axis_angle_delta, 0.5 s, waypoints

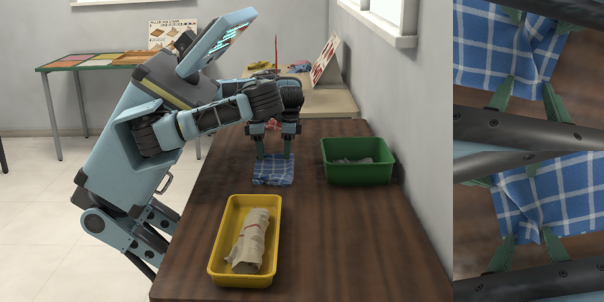R 374 77 22, 8 0 -100, 0 -100 0, 46. L 466 83 21, -8 0 -100, 1 100 0, 46. Base. Camera 474 -1522 645, -13 93 -35, 99 12 -6

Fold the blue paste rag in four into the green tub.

right position: 0.1 0.0 -0.6
left position: -0.1 0.0 -0.7
